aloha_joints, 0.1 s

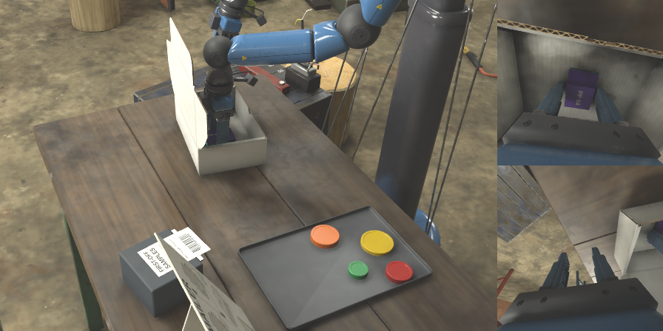R joints -9 -10 110 -3 -83 9, 438 -173 114, 31 0 -95, 1 100 0, 44. L joints -21 15 67 0 -82 20, 494 59 25, 1 0 -100, 0 100 0, 59. Torso joints 804. Base. Camera 826 1276 904, -25 -75 -62, -95 30 3
[-0.361, 0.268, 1.164, -0.001, -1.425, 0.356, 0.63, -0.149, -0.175, 1.929, -0.050, -1.443, 0.156, 0.47, 0.804, 0.000, 0.000, 0.000]

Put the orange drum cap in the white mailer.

[-0.361, 0.253, 1.246, -0.001, -1.491, 0.357, 0.63, -0.149, -0.177, 1.930, -0.051, -1.443, 0.156, 0.47, 0.804, 0.000, 0.000, 0.000]
